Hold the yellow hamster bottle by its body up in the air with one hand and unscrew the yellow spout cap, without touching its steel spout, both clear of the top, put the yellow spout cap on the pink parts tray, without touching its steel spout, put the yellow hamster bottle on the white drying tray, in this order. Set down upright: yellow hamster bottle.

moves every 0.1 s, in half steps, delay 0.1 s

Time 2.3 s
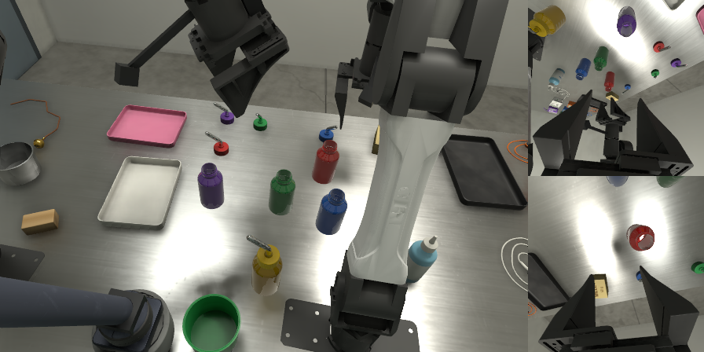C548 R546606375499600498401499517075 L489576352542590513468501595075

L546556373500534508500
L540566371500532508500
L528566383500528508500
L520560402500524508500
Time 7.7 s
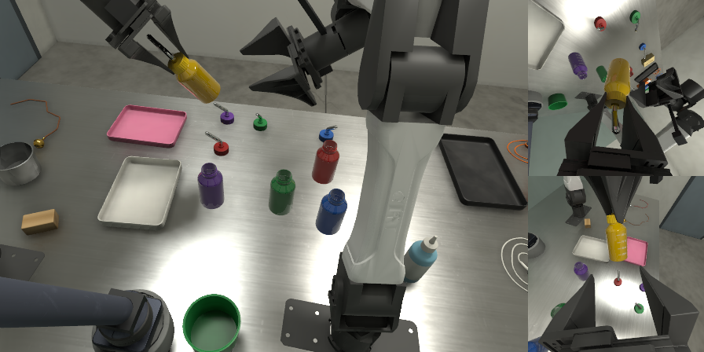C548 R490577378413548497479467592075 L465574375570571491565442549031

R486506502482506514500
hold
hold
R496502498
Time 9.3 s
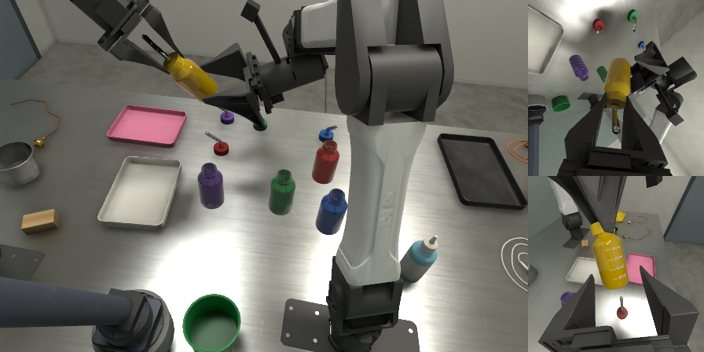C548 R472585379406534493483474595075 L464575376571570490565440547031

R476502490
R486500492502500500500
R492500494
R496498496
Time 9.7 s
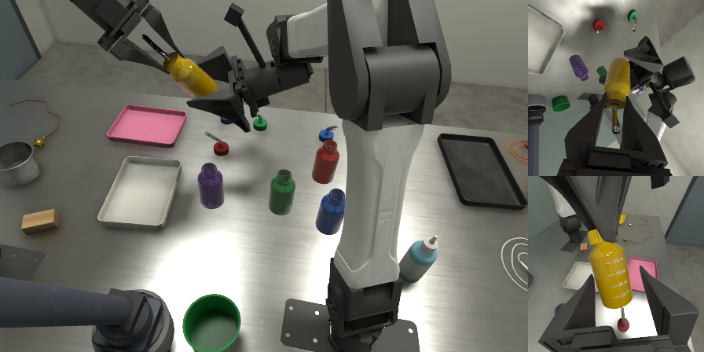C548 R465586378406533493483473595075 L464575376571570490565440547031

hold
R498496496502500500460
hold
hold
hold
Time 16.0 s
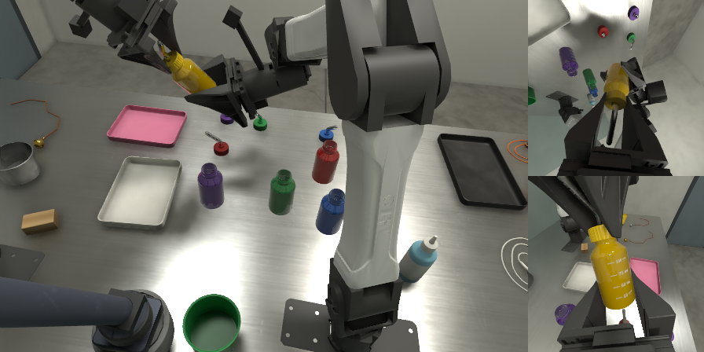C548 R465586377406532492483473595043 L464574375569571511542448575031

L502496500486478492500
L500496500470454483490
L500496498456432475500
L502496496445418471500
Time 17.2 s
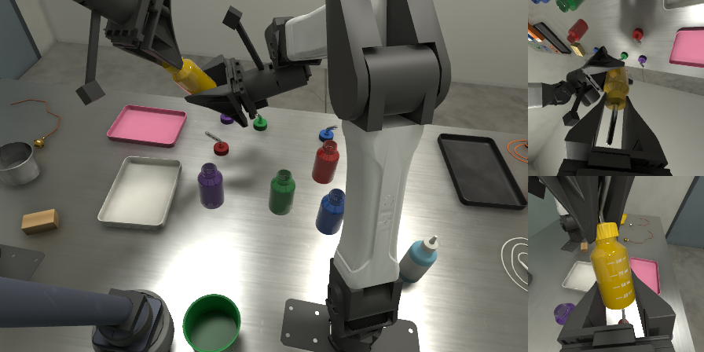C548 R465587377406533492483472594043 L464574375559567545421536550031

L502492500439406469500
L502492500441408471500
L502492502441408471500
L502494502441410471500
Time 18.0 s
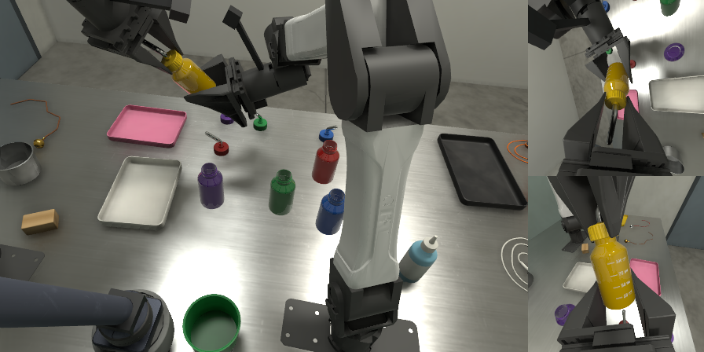C548 R465586377406532492482472594043 L464573375535585540458552426033

hold
L502502500502504502511
L498498496514522508500
L494494494530546515500
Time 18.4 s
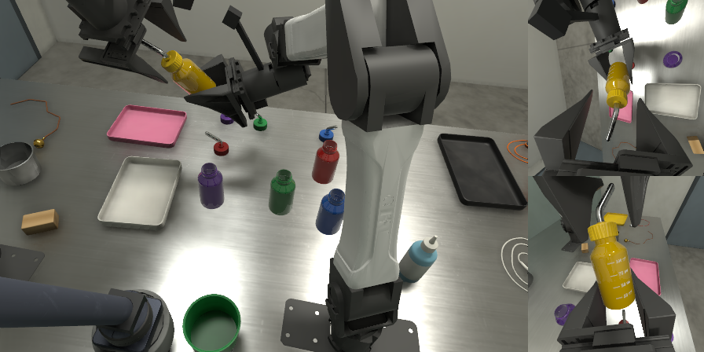C548 R465586377406532492482473595043 L464573375533586538468549419075

L490496494546568523500
L488500494556584527500
L488502498563590529500
L488502502563590529500
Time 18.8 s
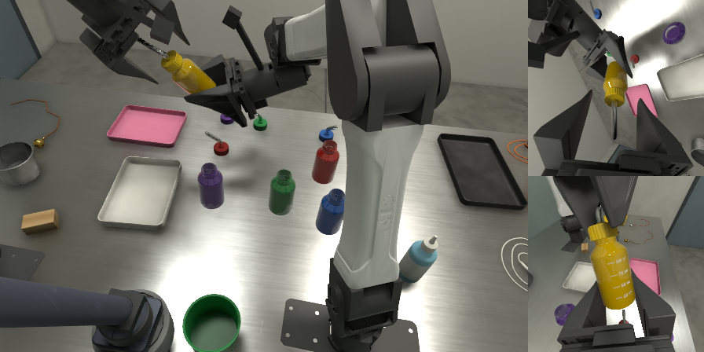C548 R465586377406532492482473595043 L462573374539580546433559455075

L490500508562590527500
L492498512560590527500
L496496512563590529500
L498492510563592529500
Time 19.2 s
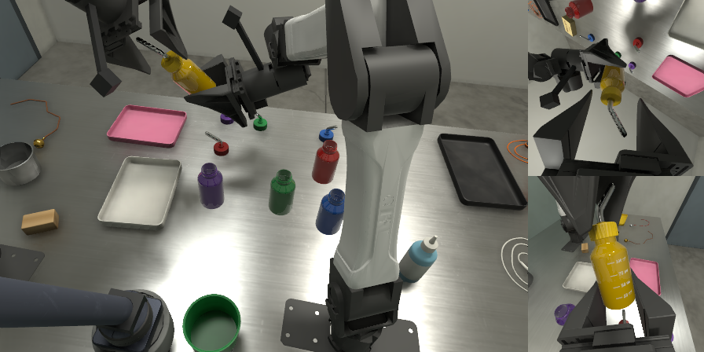C548 R465586377406532492482473595043 L461573375554569548416546528075

L502490508560592527500
L506490506560592527500
L512488504562590527500
L514488502562590527500
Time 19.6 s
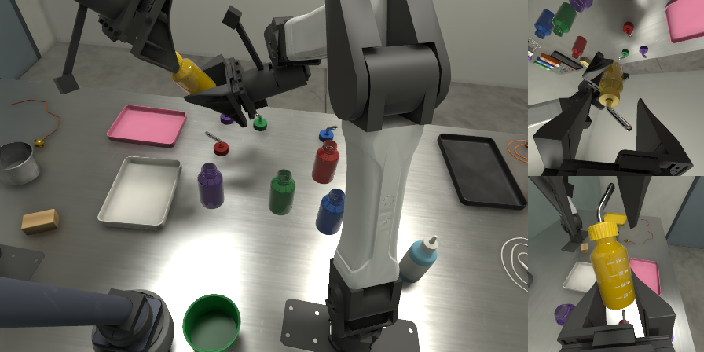C548 R465586377406532492482473595043 L461573376568564536448507585075

L512492496561590529500
L510498490559592529500
L508504490550580525500
L508506494540566521500
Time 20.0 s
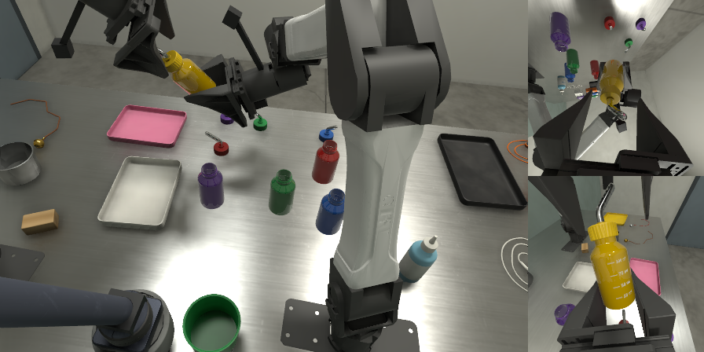C548 R465586377406532492482473595043 L462571376572566520510462592075

L508504496524540514500
L506500496510518504500
hold
hold
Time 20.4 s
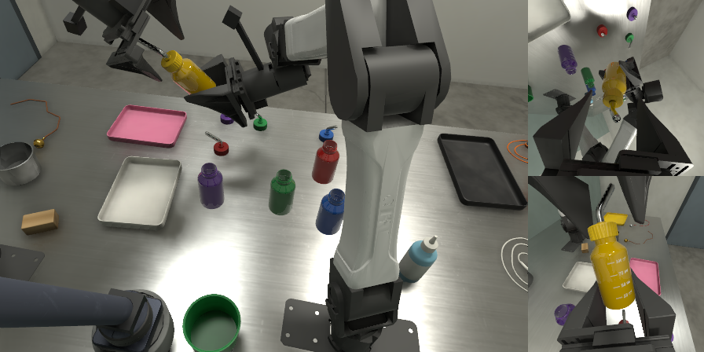C548 R465586377406532492482473595043 L463572376570570512539448576075

L504500490504510500485
L504500486508518500460
L502502488506514500460
L500500490504508500482
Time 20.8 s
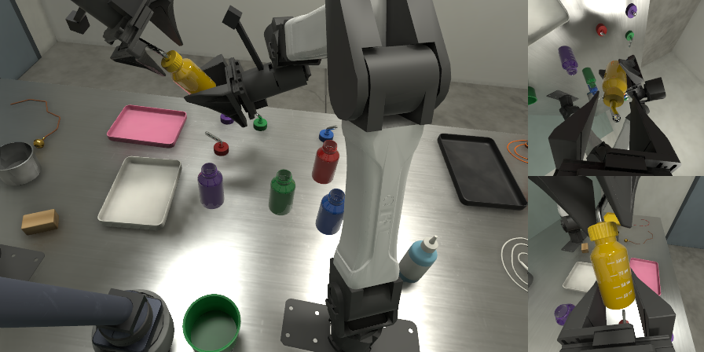C548 R465586377406532492482473595043 L463572375570570510543446572042

hold
L500498494498500498500
L502498496484480492500
L502500498468454485490
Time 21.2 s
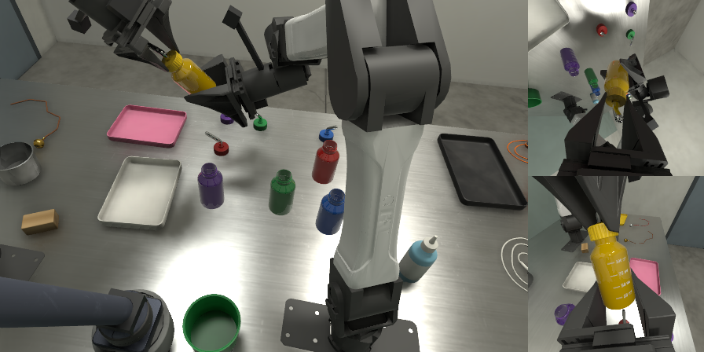C548 R465586377406532492483473595043 L463573375570570509545446571031

L500500498454432477500
L500500498446418473500
L500500496439412471500
L500498496437412469500
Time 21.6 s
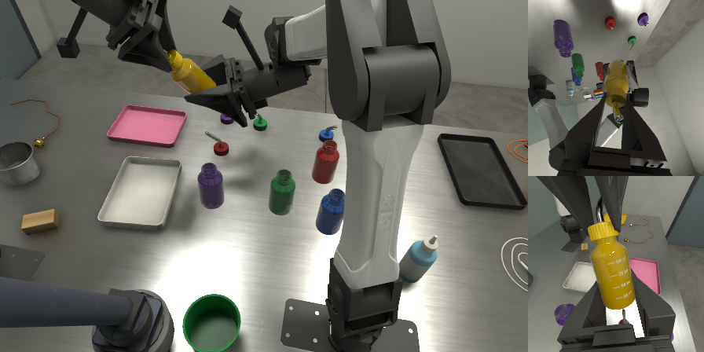C548 R465586377406532492483473595043 L463573375573565520503467594031

L500498494437410469500
L502498492437410469500
L500498494437412469500
L500498494437412469500
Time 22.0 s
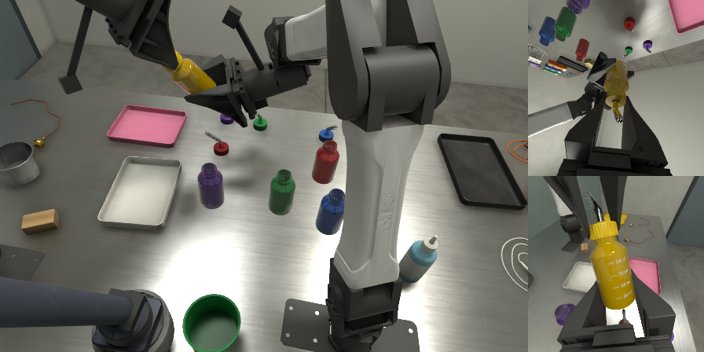C548 R465586377406533492483473595043 L463573375567563538443511582031

L502496492437412469500
L502494492437412469500
L504492494437412469500
L504490494437410467500
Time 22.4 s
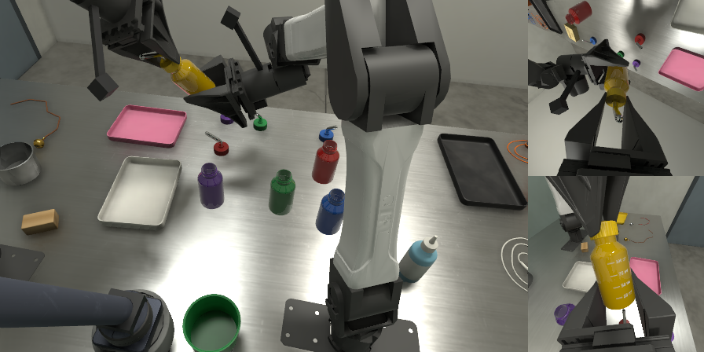C548 R465587377406533492483473595043 L463573375553569548416549522031

L504490494437410467500
L504490494439414469500
L506488496445424471500
L506488496458438477500
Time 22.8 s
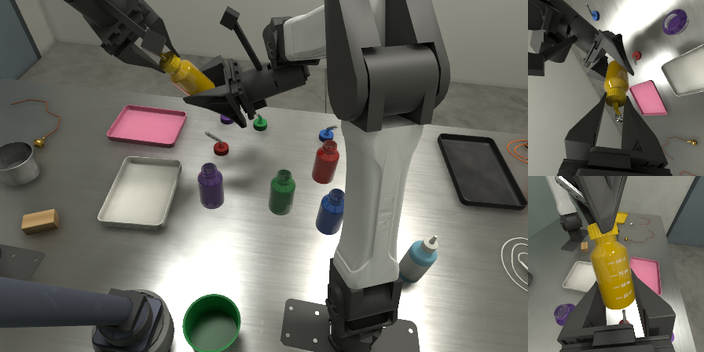C548 R465587377406533492482473595043 L462573374538580545436559450031

L504486494474462484500
L500480494
L496476492
L494472490
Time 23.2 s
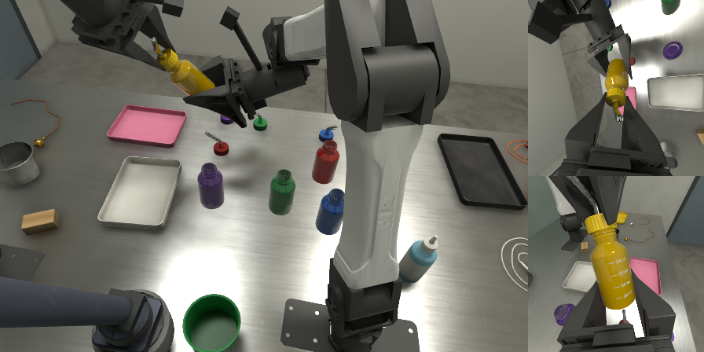C548 R465587377406533492482473595043 L461571374533585540461551423031

L494478492
hold
hold
hold
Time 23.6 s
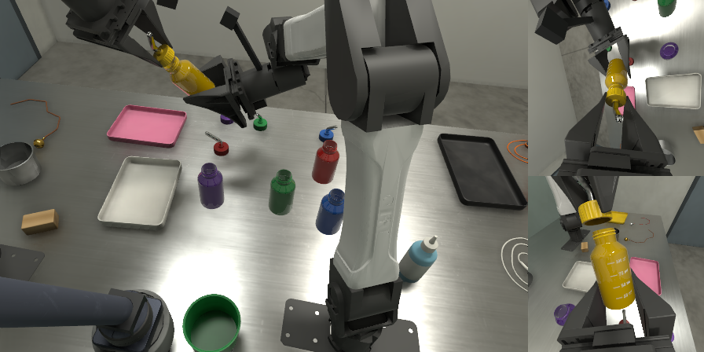C548 R465587377406533492482473595043 L461569373534586539461551423031

L496482496
R502490502 L492480496
R508490502500502500500 L486482502500500502500
R516490502500504500500 L478492512498498508500
R540490499500512496500 L477520534494496516500
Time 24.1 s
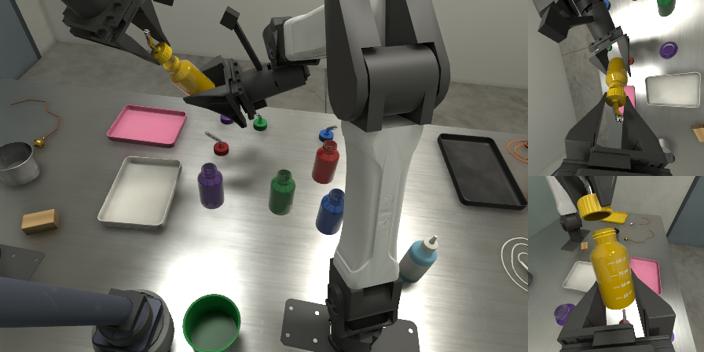C548 R465587377406533492483473595043 L459568373533586539461550423031

R564490493498518494500 L477556556490494526500
R592492482496524490500 L473588572487492534500
R604498476494526488500 L467604579485492538500
R594502470492524488500 L459610575483494538500
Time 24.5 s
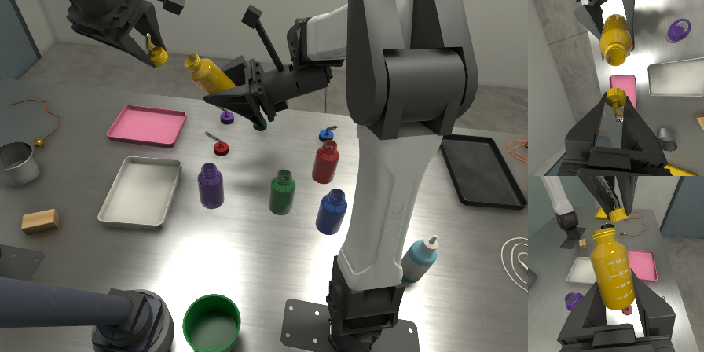C548 R476586377407537502492476597043 L455577382518592535457540419031

R573504469492520490500 L453612567483496538500
R550502477494514494500 L445614559481496536500
R526502486498508496500 L441614553479496534500
L447610543480498528500
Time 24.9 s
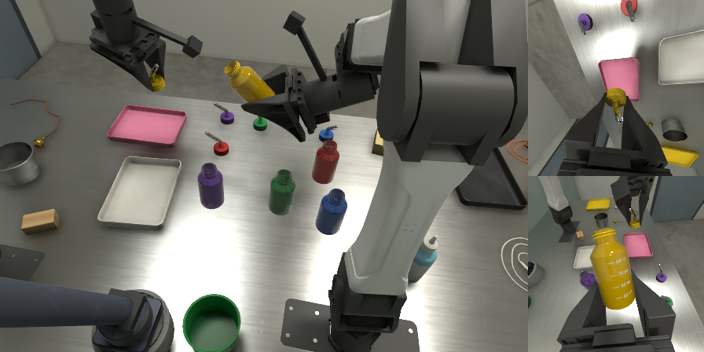C548 R490586372410542511504481598043 L448597394496597526452521415031

R504500494 L457604531484500522500
L472588516490500514500
L480574504
L486554498
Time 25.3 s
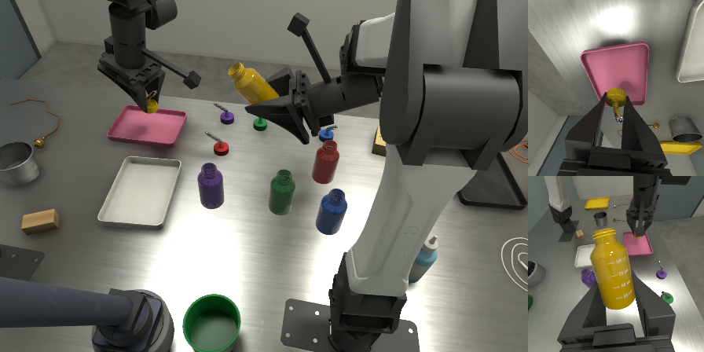C548 R492587371411543513506482598043 L439616401480597515451503413031

L490536498
hold
L494514500
hold
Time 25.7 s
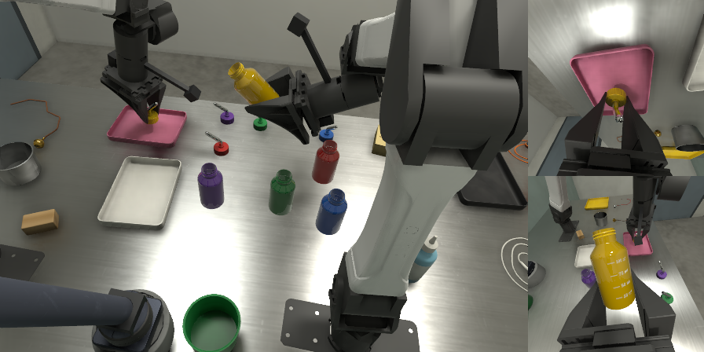C548 R492587371411543513506482598043 L438624402479597514452502412031

hold
L492520500
L492528500
L494536500
L494540502
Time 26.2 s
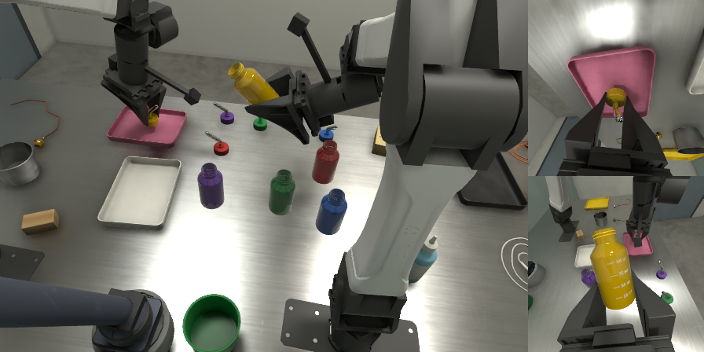C548 R492587371411543513506482598043 L438626401479597513452501412031

L494538502
L494532498
L494522498
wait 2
L496510498
L498500500500500500521
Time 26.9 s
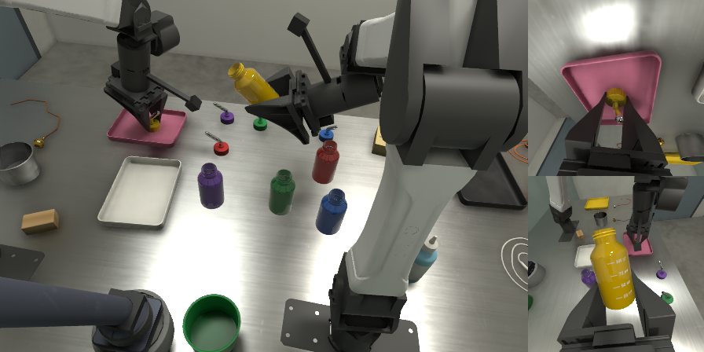C548 R492587371411543513506482598043 L438630402479597513452501413031

L498496500
L500492500
L498488502
L502478504502500500523
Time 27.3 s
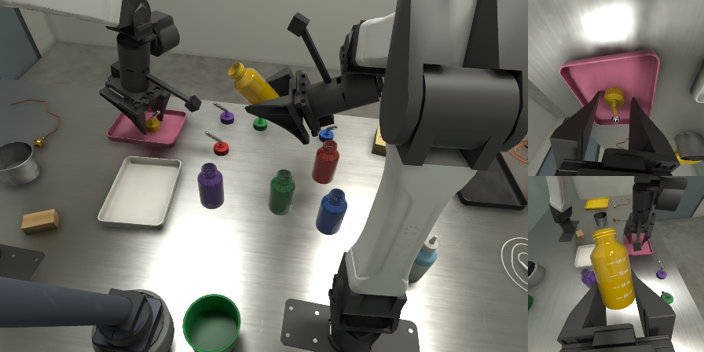C548 R492587371411543513506482598043 L438630401478597512452500412052

L504454506
L506428510504500498500
L522398506506502492500
L536374499510504488500
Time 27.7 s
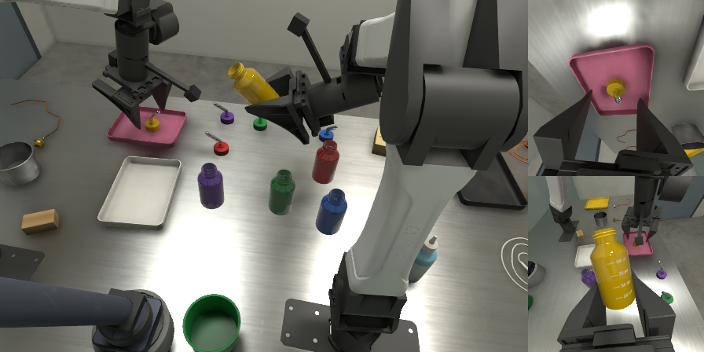C548 R492587371411543513506482598043 L439622402478597512451500413075

L562368485514508480500
L586374473518512472500
L597384460517514466500
L599390452515516464500
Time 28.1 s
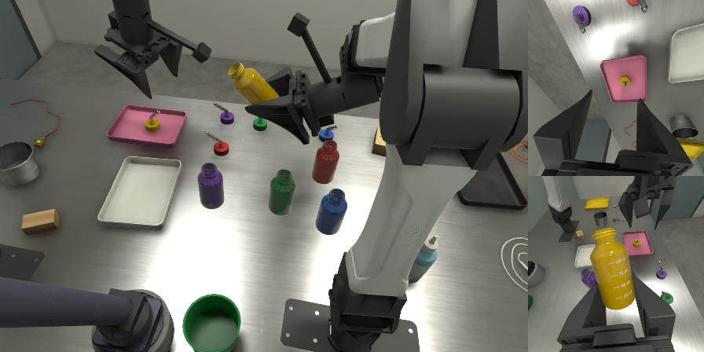C548 R492587371411543513506482598043 L452599399493597522447515417075

L597392442515518460500
L595396430513518458500
L591402420513520456500
L588412412511522454500
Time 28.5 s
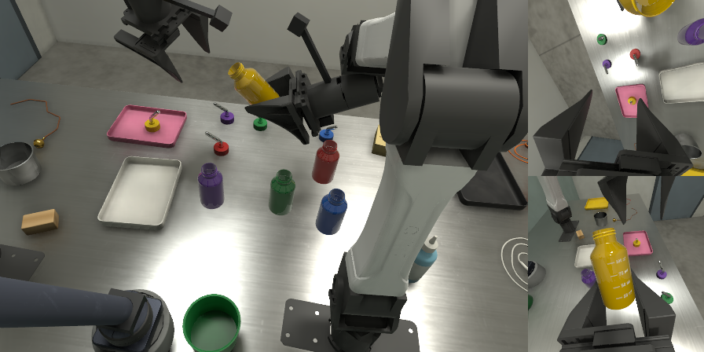C548 R492587371411543513506482598043 L471581387521593529444536425075

L573428413507522458500
L555446419503520466500
L535466439502514478500
L519480462502508486500
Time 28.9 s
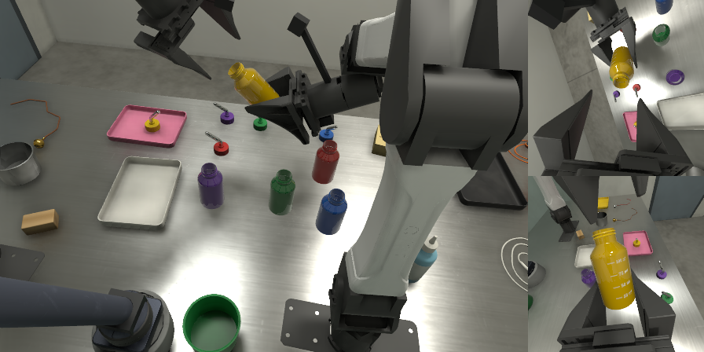C548 R492587371411543513506482598043 L483569373546584529446552434075

L510488480
hold
hold
L504496494500502496500
L508502494498502496500
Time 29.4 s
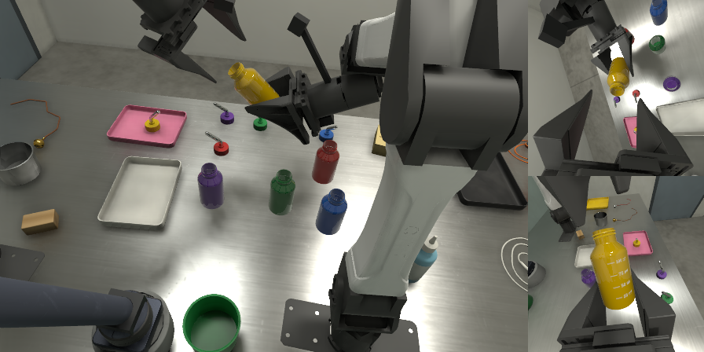C548 R492587371411543513506482598043 L486568369551582528446555436075

L518514496496504496500
L526528500496506496500
L534546501494506498500
L536556501
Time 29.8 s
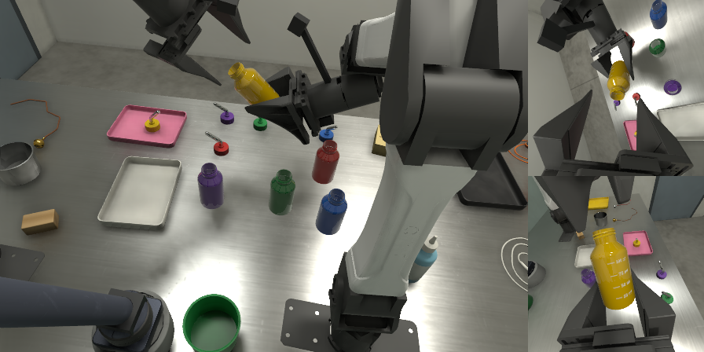C548 R492587371411543513506482598043 L487569369553581526446556437075

L534554499
L528546498496502502500
L518532496
L512522498498500502500
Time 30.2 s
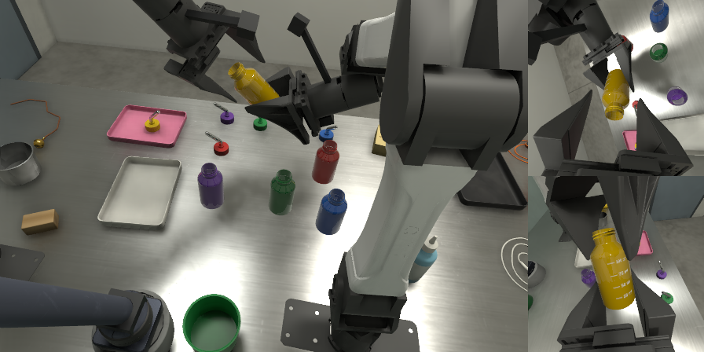C548 R492587371411543513506482598043 L494578370554581523445555437075

hold
hold
hold
L504512498498500502460
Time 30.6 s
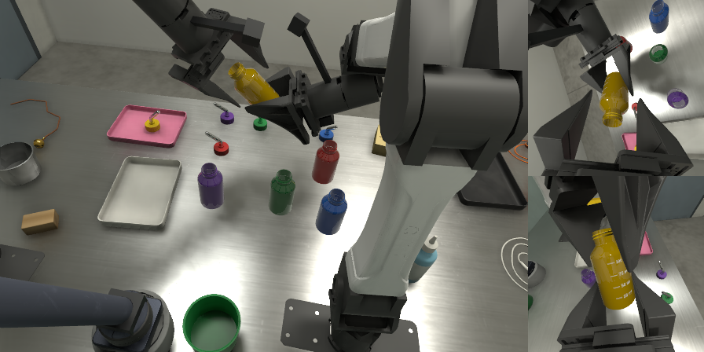C548 R492587371411543513506482598043 L495579369553581523445554437075

hold
hold
L504512498
hold
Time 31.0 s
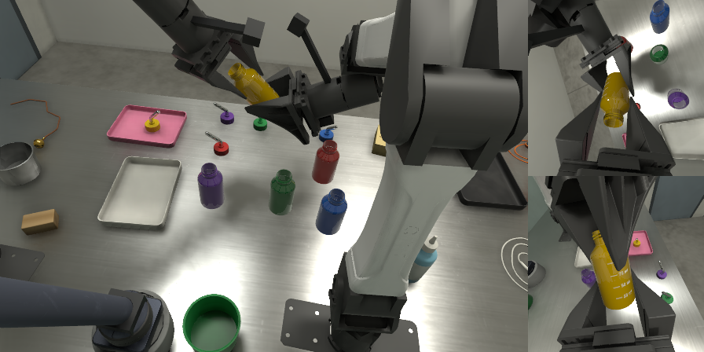C548 R492587371411543513505482598043 L495579369554581523445554437044

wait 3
R504498498502502500527
hold
R502498498
hold
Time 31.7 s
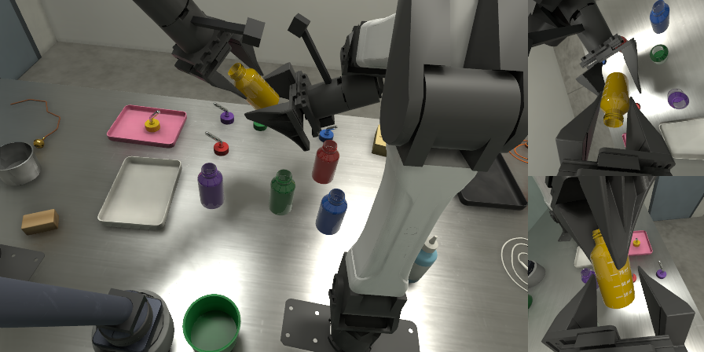C548 R493587371411543513506482598070 L495579369554581523445554437044

R504496498
R508494496
R520490494502500498500
R538480493
R552474497510496492500 L500512498498500504500
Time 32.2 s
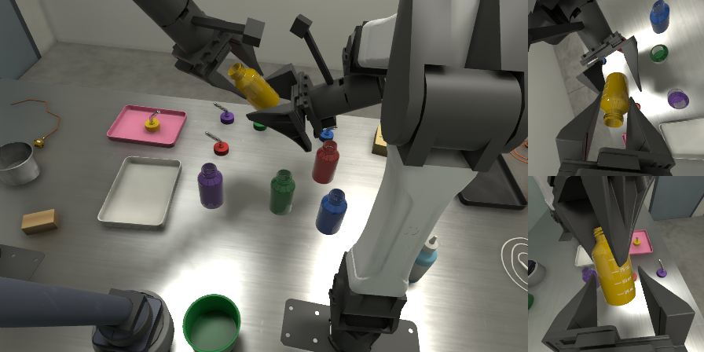C548 R494587370411543513506482598070 L495579369554581523445554437044

R556476501518492484500 L494510496498498508500
R552484501528486474500 L474508490496498516500
R544492503535480463500 L448502483494496526500
R540498507541474455500 L422504473495494538500
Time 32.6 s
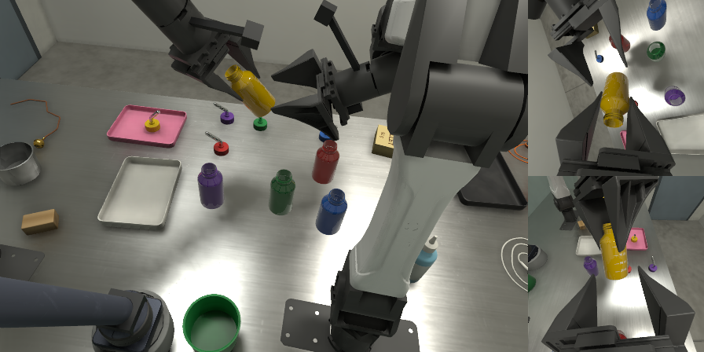C548 R503582370414548514501474596070 L493580369551583523444552436044

R542500511545470449500 L393510468495494546500
R548500511543468449500 L381522462497496548500
R552496513541468447500 L379536458497498546500
R552494511535470451500 L385556460497500544500
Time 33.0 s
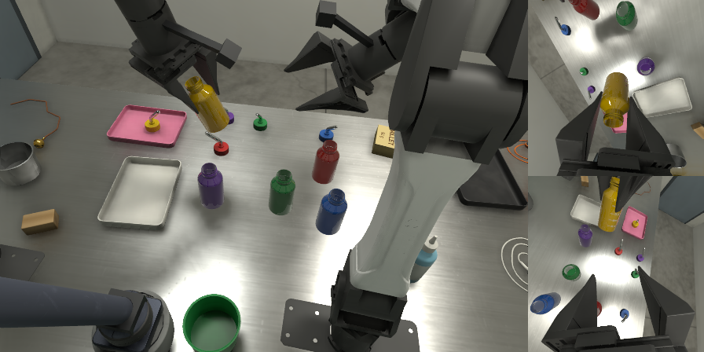C548 R512581371431571517467449580070 L474585363521596519433528431044

R550494509531474457500 L391574462497500542500
R538496505521480468500 L405584468499502536500
R524498504512488480500 L421586471498502528500
R516498502506494488500 L444580479500502518500
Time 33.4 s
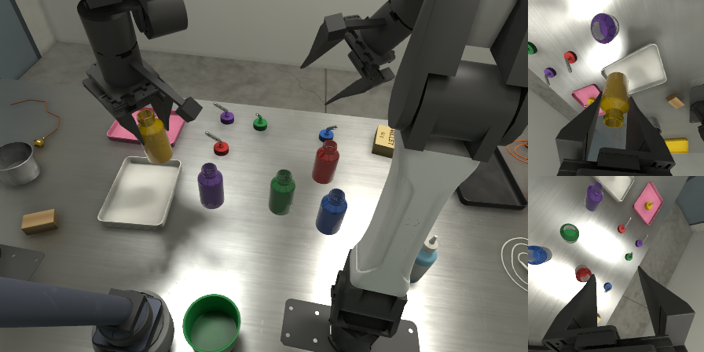C548 R520580373450583523440447560070 L453599356493598517428507431044

L466568487500502510500
L482550492
L492530498
L496514500
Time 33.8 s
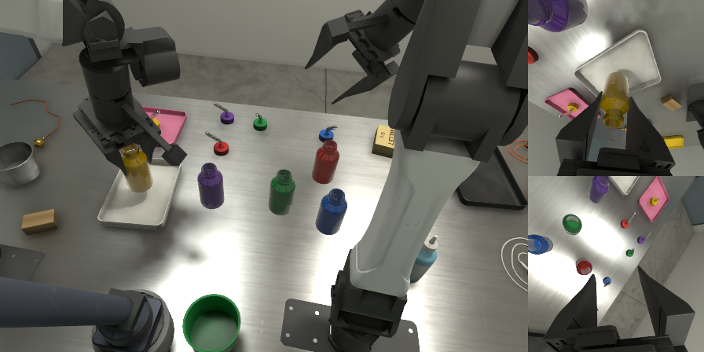C548 R522579373453585524436448557070 L445613353484597516428499431044

hold
L498500500
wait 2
L498506502
L500514502
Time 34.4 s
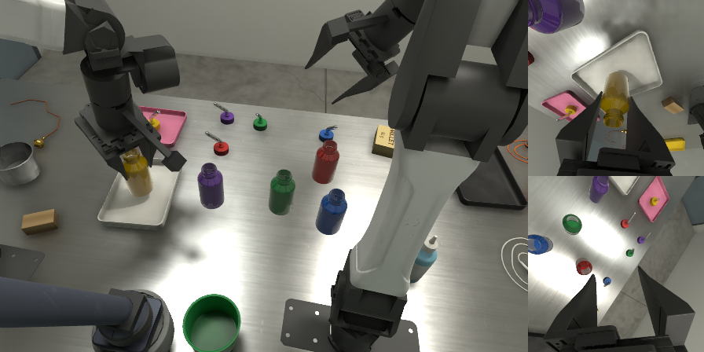C548 R522579373453585524436448557070 L445614353484597516428499431044

L500522502
L498528502
L498530500
L496526502
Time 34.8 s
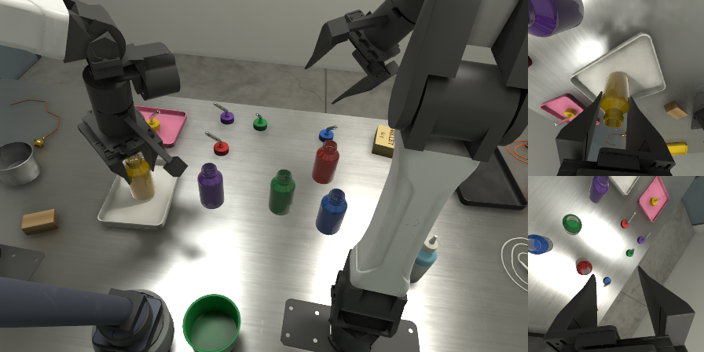C548 R522579373453585524436448557070 L445618353485598516428501431044

L496518502
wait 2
L498508500500500502516
L500498500500500500528
hold
